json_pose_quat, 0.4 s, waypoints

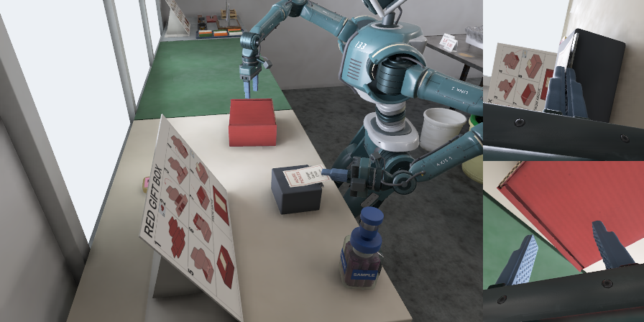R 496 -89 141, -2 -5 -100, 38 92 -5, 67. L 255 420 90, 95 -29 -10, -11 -3 -99, 0. Base. Camera 437 1251 678, 7 -83 -55, -100 -7 -2
{"right": {"position": [0.496, -0.089, 0.141], "rotation": [0.006, -0.193, -0.981, 0.026], "gripper": 0.067}, "left": {"position": [0.255, 0.420, 0.090], "rotation": [0.381, -0.459, 0.582, -0.553], "gripper": 0.000}, "base": [0.000, 0.000, 0.000]}

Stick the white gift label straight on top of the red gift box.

{"right": {"position": [0.516, -0.089, 0.144], "rotation": [0.023, -0.137, -0.990, 0.001], "gripper": 0.028}, "left": {"position": [0.263, 0.415, 0.150], "rotation": [0.377, -0.463, 0.582, -0.552]}}
